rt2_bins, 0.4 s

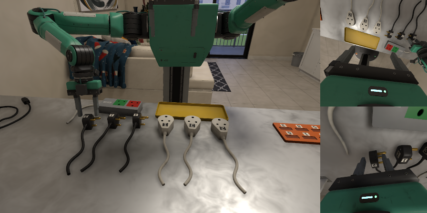R 505 -379 51, 25 2 -97, -6 100 0, 50. L 497 -68 332, 0 0 -100, 0 -100 0, 110. Camera 1086 -104 409, -87 -1 -50, 0 100 -1

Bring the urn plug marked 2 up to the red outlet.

0 129 129 125 128 127 128 254 128 128 128 128 128 128 0
